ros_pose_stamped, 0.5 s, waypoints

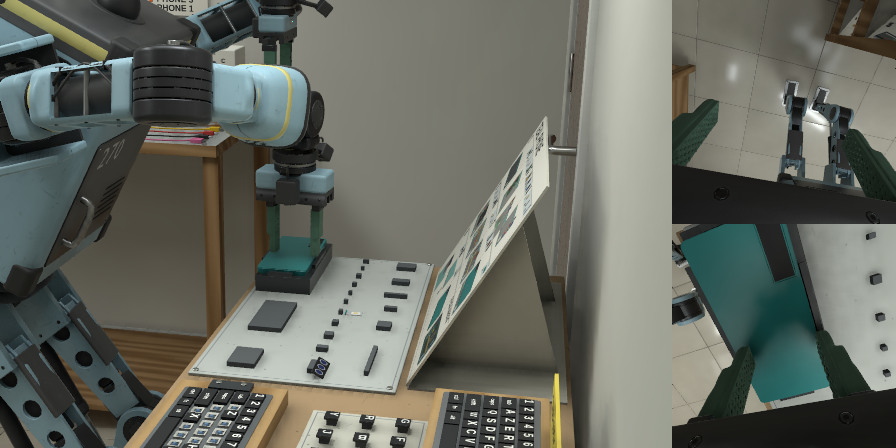R 439 -134 909, 0 0 -100, 99 -11 0, 55. L 329 231 1105, 0 0 -100, 0 -100 0, 110. Base. Camera 756 -1616 1405, -16 94 -29, 98 17 1
right_pose: {position: {x: 0.4387, y: -0.1344, z: 0.9087}, orientation: {x: -0.746, y: -0.666, z: 0.000, w: 0.001}}
right_gripper: {position: 0.0550}
left_pose: {position: {x: 0.3288, y: 0.2311, z: 1.1047}, orientation: {x: 1.000, y: 0.000, z: 0.000, w: 0.000}}
left_gripper: {position: 0.1100}
base: {forward: 0.0000, left: 0.0000, turn_left: 0.000}

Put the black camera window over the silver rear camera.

right_pose: {position: {x: 0.4780, y: -0.2584, z: 0.9108}, orientation: {x: -0.901, y: -0.433, z: 0.000, w: 0.001}}
right_gripper: {position: 0.0520}
left_pose: {position: {x: 0.3287, y: 0.2307, z: 1.1051}, orientation: {x: 1.000, y: 0.000, z: 0.000, w: 0.000}}
base: {forward: -0.0001, left: -0.0001, turn_left: 0.000}
